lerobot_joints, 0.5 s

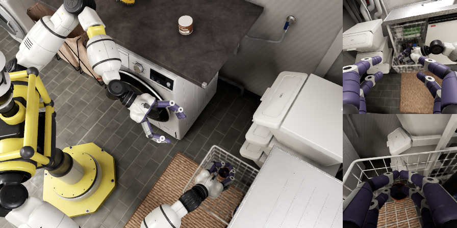R joints 49 37 -41 79 64 -40 77, 1040 -323 107, 72 46 -51, 54 -84 1, 0, tips 29 -12 234, 29 11 234, -29 15 235, -29 -16 235. L joints 126 17 -116 112 -136 40 -10, 789 -137 415, 69 -53 -50, -68 -71 -19, 119, tips 29 73 234, 29 -72 235, -29 -72 235, -29 73 235. Torso joints 330. Camera 768 -734 1644, 2 48 -88, 98 -19 -8
{"right_j1.pos": 49.4, "right_j2.pos": 37.1, "right_j3.pos": -41.4, "right_j4.pos": 79.3, "right_j5.pos": 64.0, "right_j6.pos": -40.3, "right_j7.pos": 76.5, "right_grip.pos": 0, "right_thumb_x.pos": 29.5, "right_thumb_y.pos": -12.2, "right_thumb_z.pos": 233.7, "right_index_x.pos": 29.5, "right_index_y.pos": 10.6, "right_index_z.pos": 234.1, "right_middle_x.pos": -29.5, "right_middle_y.pos": 14.7, "right_middle_z.pos": 234.9, "right_ring_x.pos": -29.5, "right_ring_y.pos": -16.4, "right_ring_z.pos": 234.8, "left_j1.pos": 126.0, "left_j2.pos": 16.6, "left_j3.pos": -115.7, "left_j4.pos": 111.5, "left_j5.pos": -135.7, "left_j6.pos": 40.4, "left_j7.pos": -10.0, "left_grip.pos": 59, "left_thumb_x.pos": 29.5, "left_thumb_y.pos": 72.8, "left_thumb_z.pos": 234.4, "left_index_x.pos": 29.5, "left_index_y.pos": -72.2, "left_index_z.pos": 234.7, "left_middle_x.pos": -29.5, "left_middle_y.pos": -72.4, "left_middle_z.pos": 234.9, "left_ring_x.pos": -29.5, "left_ring_y.pos": 72.8, "left_ring_z.pos": 234.7, "t1.pos": 330.3}

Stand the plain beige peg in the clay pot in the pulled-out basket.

{"right_j1.pos": 49.4, "right_j2.pos": 37.1, "right_j3.pos": -41.4, "right_j4.pos": 79.3, "right_j5.pos": 64.0, "right_j6.pos": -40.3, "right_j7.pos": 76.5, "right_grip.pos": 8, "right_thumb_x.pos": 29.5, "right_thumb_y.pos": -20.1, "right_thumb_z.pos": 234.8, "right_index_x.pos": 29.5, "right_index_y.pos": 21.6, "right_index_z.pos": 235.0, "right_middle_x.pos": -29.5, "right_middle_y.pos": 21.8, "right_middle_z.pos": 234.7, "right_ring_x.pos": -29.5, "right_ring_y.pos": -21.9, "right_ring_z.pos": 234.6, "left_j1.pos": 126.0, "left_j2.pos": 16.6, "left_j3.pos": -115.7, "left_j4.pos": 111.5, "left_j5.pos": -135.7, "left_j6.pos": 40.4, "left_j7.pos": -10.0, "left_grip.pos": 59, "left_thumb_x.pos": 29.5, "left_thumb_y.pos": 72.9, "left_thumb_z.pos": 234.2, "left_index_x.pos": 29.5, "left_index_y.pos": -72.7, "left_index_z.pos": 234.7, "left_middle_x.pos": -29.5, "left_middle_y.pos": -72.9, "left_middle_z.pos": 234.9, "left_ring_x.pos": -29.5, "left_ring_y.pos": 72.8, "left_ring_z.pos": 235.0, "t1.pos": 330.2}
